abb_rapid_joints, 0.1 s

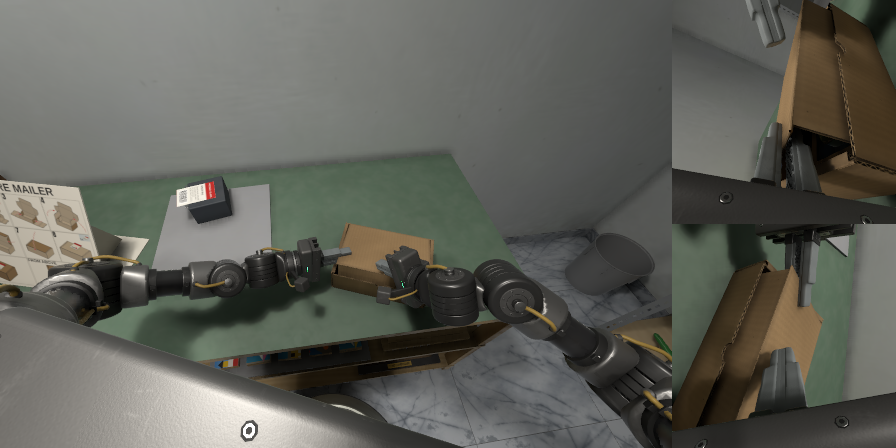R joints 38 26 -63 122 -46 -57 -9, 461 0 948, 52 55 -65, 44 49 76, 0. L joints 27 44 -74 101 9 8 -38, 493 93 908, 53 -84 -13, -23 1 -97, 6. Torso joints 825. Base. Head 15 52. Camera 123 20 1513, 60 16 -79, 26 -97 0
T_ROB_R: MoveAbsJ [38.3,25.8,-62.9,121.9,-45.9,-56.9,-9.4], vmax, fine, tool0;
T_ROB_R: g_MoveTo 0.0;
T_ROB_L: MoveAbsJ [27.3,43.6,-73.7,100.9,8.9,7.9,-37.6], vmax, fine, tool0;
T_ROB_L: g_MoveTo 6.3;
Set_torso [824.6];
Set_base [0.0,0.0,0.0];
Set_head [15.0,52.0];

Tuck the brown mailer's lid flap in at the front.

T_ROB_R: MoveAbsJ [37.3,26.5,-62.5,119.3,-43.5,-54.3,-13.3], vmax, fine, tool0;
T_ROB_R: g_MoveTo 0.3;
T_ROB_L: MoveAbsJ [27.1,43.5,-73.6,100.6,9.1,8.4,-37.6], vmax, fine, tool0;
T_ROB_L: g_MoveTo 6.7;
Set_base [-0.1,0.0,0.0];
